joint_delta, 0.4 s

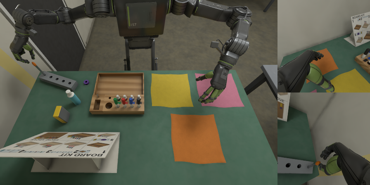R joints 134 124 -103 108 56 -84 22, 258 -660 191, 1 -5 -100, 73 -69 5, 20, tips 15 30 124, 23 64 125, 7 64 126, -10 40 66, -22 39 60. L joints 77 69 -71 101 -88 53 -147, 521 256 204, -5 -46 -89, -99 11 0, 96, tips 15 12 123, 21 -106 124, 4 -106 125, -13 -107 122, -28 -104 102. Torso joints 396. Base. Camera 858 -33 760, -51 0 -86, 4 100 -2

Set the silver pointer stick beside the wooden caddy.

R493516477500491532502506t500497500i500503500m500503500r500500500l501500499 B500500500
